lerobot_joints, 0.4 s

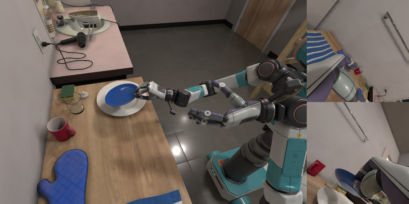R joints 32 35 -20 110 -37 -51 65, 683 -323 112, 83 -32 -46, 43 -17 89, 0, tips 17 46 118, 20 58 122, 4 56 121, -13 57 119, -27 57 107. L joints 74 14 -34 127 24 -93 139, 557 -38 354, 49 -87 -3, -82 -48 31, 93, tips 15 10 122, 21 -103 119, 4 -105 123, -13 -106 119, -28 -101 98. Torso joints 250. Camera 808 208 672, -25 -62 -74, -95 31 6
{"right_j1.pos": 32.3, "right_j2.pos": 35.4, "right_j3.pos": -19.5, "right_j4.pos": 109.8, "right_j5.pos": -37.2, "right_j6.pos": -51.2, "right_j7.pos": 65.5, "right_grip.pos": 0, "right_thumb_x.pos": 16.8, "right_thumb_y.pos": 45.9, "right_thumb_z.pos": 117.7, "right_index_x.pos": 19.8, "right_index_y.pos": 58.4, "right_index_z.pos": 121.9, "right_middle_x.pos": 4.1, "right_middle_y.pos": 56.4, "right_middle_z.pos": 121.4, "right_ring_x.pos": -12.6, "right_ring_y.pos": 56.8, "right_ring_z.pos": 118.6, "right_little_x.pos": -27.2, "right_little_y.pos": 56.5, "right_little_z.pos": 107.4, "left_j1.pos": 74.2, "left_j2.pos": 14.4, "left_j3.pos": -33.8, "left_j4.pos": 127.0, "left_j5.pos": 24.1, "left_j6.pos": -93.4, "left_j7.pos": 139.5, "left_grip.pos": 100, "left_thumb_x.pos": 15.0, "left_thumb_y.pos": 9.7, "left_thumb_z.pos": 122.0, "left_index_x.pos": 21.3, "left_index_y.pos": -103.4, "left_index_z.pos": 119.1, "left_middle_x.pos": 4.0, "left_middle_y.pos": -104.9, "left_middle_z.pos": 122.9, "left_ring_x.pos": -12.6, "left_ring_y.pos": -105.6, "left_ring_z.pos": 119.4, "left_little_x.pos": -28.4, "left_little_y.pos": -101.5, "left_little_z.pos": 98.4, "t1.pos": 250.3}

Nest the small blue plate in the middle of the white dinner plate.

{"right_j1.pos": 32.0, "right_j2.pos": 35.0, "right_j3.pos": -17.9, "right_j4.pos": 107.6, "right_j5.pos": -32.1, "right_j6.pos": -57.7, "right_j7.pos": 61.8, "right_grip.pos": 0, "right_thumb_x.pos": 17.6, "right_thumb_y.pos": 69.5, "right_thumb_z.pos": 104.2, "right_index_x.pos": 19.4, "right_index_y.pos": 34.8, "right_index_z.pos": 112.0, "right_middle_x.pos": 4.7, "right_middle_y.pos": 46.9, "right_middle_z.pos": 116.5, "right_ring_x.pos": -11.6, "right_ring_y.pos": 55.8, "right_ring_z.pos": 118.6, "right_little_x.pos": -28.0, "right_little_y.pos": 57.3, "right_little_z.pos": 107.9, "left_j1.pos": 74.2, "left_j2.pos": 14.4, "left_j3.pos": -33.8, "left_j4.pos": 127.1, "left_j5.pos": 24.1, "left_j6.pos": -93.4, "left_j7.pos": 139.5, "left_grip.pos": 100, "left_thumb_x.pos": 15.0, "left_thumb_y.pos": 9.7, "left_thumb_z.pos": 122.0, "left_index_x.pos": 21.3, "left_index_y.pos": -103.4, "left_index_z.pos": 119.1, "left_middle_x.pos": 4.0, "left_middle_y.pos": -104.9, "left_middle_z.pos": 122.9, "left_ring_x.pos": -12.6, "left_ring_y.pos": -105.6, "left_ring_z.pos": 119.4, "left_little_x.pos": -28.4, "left_little_y.pos": -101.5, "left_little_z.pos": 98.4, "t1.pos": 250.6}
